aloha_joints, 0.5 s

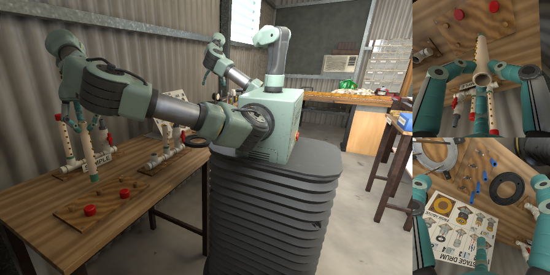R joints 120 -7 82 74 10 140 -36, 463 -437 345, 0 0 -100, 0 100 0, 142, tips 0 -82 147, 71 41 147, -71 41 147. L joints 120 49 -100 72 -128 138 68, 527 397 277, 0 0 -100, -12 99 0, 19, tips 0 19 145, 13 -8 144, -15 -9 145. Torso joints 250. Base. Camera -128 761 482, 45 -82 -35, -87 -49 0
[2.099, 0.856, -1.752, 1.253, -2.226, 2.405, 1.185, 0.13, 0.000, 0.019, 0.145, 0.013, -0.008, 0.144, -0.015, -0.009, 0.145, 2.092, -0.128, 1.425, 1.284, 0.177, 2.437, -0.636, 1.00, 0.000, -0.082, 0.147, 0.071, 0.041, 0.147, -0.071, 0.041, 0.147, 0.250, 0.000, 0.000, 0.000]

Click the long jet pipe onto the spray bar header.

[2.072, 0.651, -1.608, 1.409, -2.143, 2.430, 1.166, 0.11, 0.000, -0.008, 0.129, -0.017, 0.009, 0.121, 0.016, 0.011, 0.119, 2.090, -0.130, 1.424, 1.288, 0.180, 2.435, -0.637, 1.00, 0.000, -0.082, 0.147, 0.071, 0.041, 0.147, -0.071, 0.041, 0.147, 0.251, 0.000, 0.000, 0.000]
